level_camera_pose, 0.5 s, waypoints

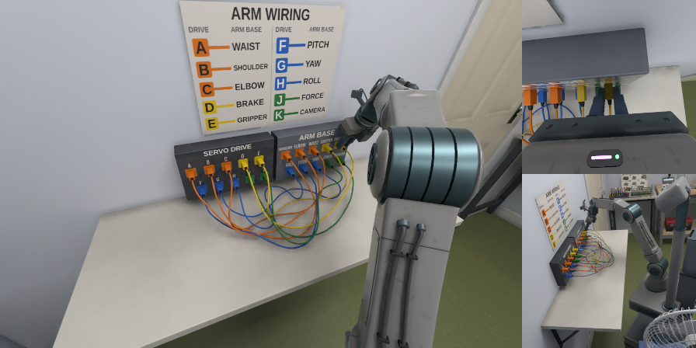R 283 330 637, -17 88 45, 94 1 34, 15. Base. Head 6 36. Camera 464, 0 58 81, 100 0 0
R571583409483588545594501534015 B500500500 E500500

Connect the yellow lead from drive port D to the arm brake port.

R572580408483587547594501534026 B501500501
